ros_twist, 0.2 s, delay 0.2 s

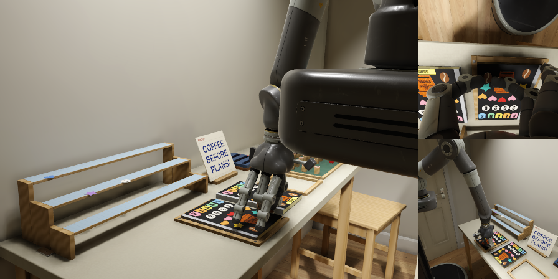R 445 -272 30, 2 5 -100, -17 98 5, 11, tips 0 -19 158, 30 112 167, 0 15 160, -30 112 167. Base. Camera -62 492 399, 67 -71 -21, -73 -69 2

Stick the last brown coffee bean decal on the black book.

twist: {linear: {x: 0.000, y: 0.000, z: -0.008}, angular: {x: 0.00, y: 0.00, z: 0.00}}
gripper: {position: 0.007}
thumb: {thumb_x: 0.000, thumb_y: 0.000, thumb_z: 0.000}
index: {index_x: 0.000, index_y: 0.000, index_z: 0.000}
middle: {middle_x: 0.000, middle_y: 0.000, middle_z: 0.000}
ring: {ring_x: 0.000, ring_y: 0.000, ring_z: 0.000}
cmd_vel: {linear: {x: 0.000, y: 0.000}, angular: {z: 0.00}}
